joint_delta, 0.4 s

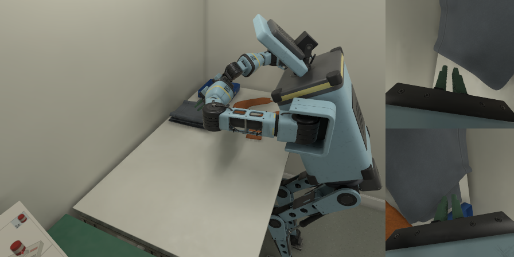R joints 122 48 -95 111 55 -71 -20, 608 -220 125, 61 0 -79, 79 0 61, 11. L joints 116 9 -89 92 42 -87 -5, 614 -24 129, 69 3 -72, -72 0 -69, 14. Torso joints 372. Base. Camera 67 1147 839, 37 -75 -55, -90 -43 -2

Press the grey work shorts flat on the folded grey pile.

R500416493333531553431500 L502474494356498597427496 B500500500
